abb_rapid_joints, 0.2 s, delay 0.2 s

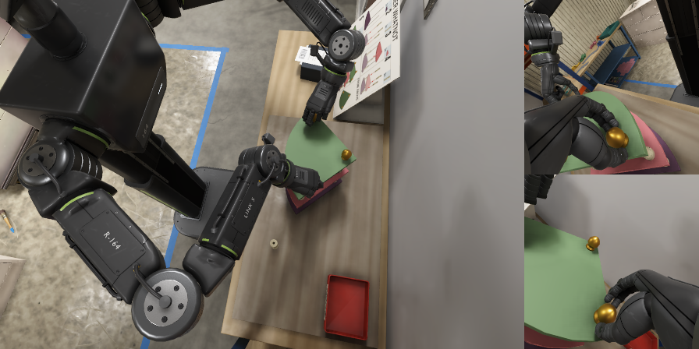R joints 89 40 -104 118 44 -70 85, 506 -91 264, 0 1 -100, 100 9 0, 29, tips 13 19 105, 20 61 106, 5 60 105, -8 34 55, -18 33 50. L joints 84 39 -96 81 124 -70 -81, 509 122 263, 0 0 -100, 41 91 0, 29, tips 13 -20 105, 20 -62 105, 6 -62 105, -8 -34 55, -18 -33 49. Torso joints 925. Base. Camera 491 -308 941, -14 32 -94, 98 17 -8
T_ROB_R: MoveAbsJ [88.7,39.9,-104.4,117.7,43.8,-69.7,85.4], vmax, fine, tool0;
T_ROB_R: g_MoveTo 28.6;
T_ROB_R: Set_thumb [12.8,19.2,104.7];
T_ROB_R: Set_index [19.9,60.7,105.5];
T_ROB_R: Set_middle [5.4,59.9,105.1];
T_ROB_R: Set_ring [-7.9,33.8,55.0];
T_ROB_R: Set_little [-17.7,32.7,50.0];
T_ROB_L: MoveAbsJ [84.3,38.7,-96.3,81.2,124.3,-70.2,-81.0], vmax, fine, tool0;
T_ROB_L: g_MoveTo 29.3;
T_ROB_L: Set_thumb [12.6,-19.7,104.7];
T_ROB_L: Set_index [20.0,-61.7,105.3];
T_ROB_L: Set_middle [5.6,-61.5,105.0];
T_ROB_L: Set_ring [-8.3,-33.7,54.9];
T_ROB_L: Set_little [-18.2,-32.5,49.4];
Set_torso [924.6];
Set_base [0.0,0.0,0.0];

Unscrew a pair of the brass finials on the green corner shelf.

T_ROB_R: MoveAbsJ [89.4,38.1,-105.3,117.6,43.4,-73.3,90.7], vmax, fine, tool0;
T_ROB_R: g_MoveTo 19.6;
T_ROB_R: Set_thumb [12.4,19.7,103.8];
T_ROB_R: Set_index [19.9,50.3,105.6];
T_ROB_R: Set_middle [5.4,51.6,105.1];
T_ROB_R: Set_ring [-7.9,33.3,54.9];
T_ROB_R: Set_little [-17.3,32.6,50.5];
T_ROB_L: MoveAbsJ [84.3,37.1,-96.0,79.1,124.8,-73.6,-85.1], vmax, fine, tool0;
T_ROB_L: g_MoveTo 6.6;
T_ROB_L: Set_thumb [12.7,-25.9,104.7];
T_ROB_L: Set_index [20.1,-53.2,105.4];
T_ROB_L: Set_middle [5.6,-53.3,105.2];
T_ROB_L: Set_ring [-8.4,-34.2,55.8];
T_ROB_L: Set_little [-18.1,-32.4,50.4];
Set_base [0.0,-0.1,0.0];
